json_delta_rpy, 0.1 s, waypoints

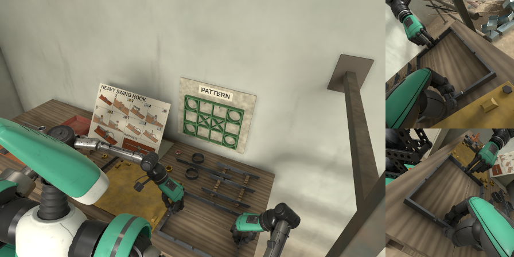R 353 -513 16, 1 0 -100, 16 99 1, 0, tips 16 41 123, 24 56 125, 6 56 124, -10 41 57, -21 41 52. L 398 -235 22, 0 1 -100, 16 99 1, 0, tips 15 -40 124, 24 -54 125, 6 -54 125, -10 -41 57, -21 -39 52. Base. Camera -197 -429 851, 80 18 -57, 26 -96 6

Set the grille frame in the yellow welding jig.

{"right": {"position": {"x": 2.4, "y": 13.2, "z": 31.4}, "rotation": {"roll": 0.1, "pitch": 0.4, "yaw": 0.2}, "thumb": {"thumb_x": 2.8, "thumb_y": 22.9, "thumb_z": -11.1}, "index": {"index_x": -3.3, "index_y": -13.4, "index_z": -5.8}, "middle": {"middle_x": -0.8, "middle_y": -10.1, "middle_z": -5.3}, "ring": {"ring_x": -0.1, "ring_y": 0.3, "ring_z": -0.6}, "little": {"little_x": 0.3, "little_y": 0.1, "little_z": -0.2}}, "left": {"position": {"x": 3.6, "y": 13.0, "z": 31.8}, "thumb": {"thumb_x": 3.1, "thumb_y": -24.5, "thumb_z": -11.2}, "index": {"index_x": -2.7, "index_y": 10.7, "index_z": -4.8}, "middle": {"middle_x": -0.8, "middle_y": 11.7, "middle_z": -6.0}, "ring": {"ring_x": 0.0, "ring_y": -0.7, "ring_z": -0.5}, "little": {"little_x": 0.1, "little_y": -0.8, "little_z": -0.6}}, "base": {"forward": 0.2, "left": -0.6, "turn_left": 0.0}}
